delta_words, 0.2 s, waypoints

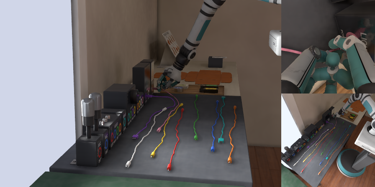R 115 488 2306, -51 85 13, -3 -17 99, 18, tips 0 15 123, 15 -5 145, 9 13 147, 16 -11 102, 22 8 79. Base. Camera 519, 0 21 98, 100 0 0

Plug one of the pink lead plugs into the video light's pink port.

R left 3 up 5 away 2 tipaway 0 open 10t500513477i501501502m502500500r496495492l498498515 B500500500
